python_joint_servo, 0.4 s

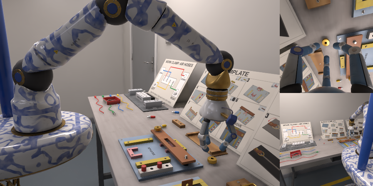R joints 39 51 27 78 -25 57 -146, 572 -219 60, -1 0 -100, -75 67 1, 42, tips 0 -29 146, 25 15 146, -25 15 147. Torso joints 535. Base. Camera 177 -697 360, 31 93 -22, 95 -32 0
arm.servo_j([0.683, 0.890, 0.464, 1.361, -0.432, 0.998, -2.542])
arm.gripper.move(0.042)
arm.move_thumb(0.000, -0.029, 0.146)
arm.move_index(0.025, 0.015, 0.146)
arm.move_middle(-0.025, 0.015, 0.147)
torso.move(0.535)
base.move(0.000, 0.000, 0.000)

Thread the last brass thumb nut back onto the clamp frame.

arm.servo_j([0.680, 0.913, 0.456, 1.357, -0.439, 0.977, -2.538])
arm.move_index(0.026, 0.014, 0.146)
arm.move_middle(-0.025, 0.016, 0.147)
